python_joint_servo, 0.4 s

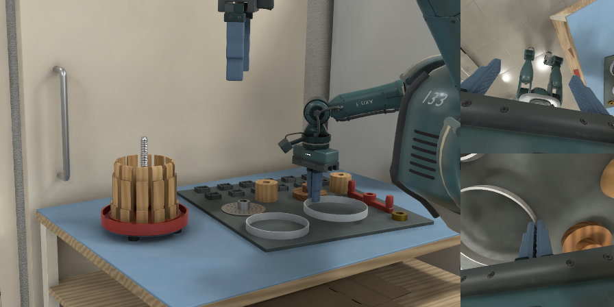R joints 87 108 -101 105 -93 77 -46, 261 -565 42, -1 -1 -100, 69 -73 0, 2. L joints 150 25 -119 87 -38 97 -129, 398 125 415, 0 0 -100, 0 -100 0, 110. Torso joints 398. Base. Camera 326 1071 508, 8 -97 -22, -100 -9 2
right.servo_j([1.519, 1.883, -1.768, 1.835, -1.631, 1.338, -0.799])
right.gripper.move(0.002)
left.servo_j([2.625, 0.442, -2.075, 1.515, -0.665, 1.701, -2.257])
left.gripper.move(0.110)
torso.move(0.398)
base.move(0.000, 0.000, 0.000)

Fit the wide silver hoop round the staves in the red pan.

right.servo_j([1.623, 1.763, -1.581, 1.831, -1.576, 1.621, -0.233])
right.gripper.move(0.000)
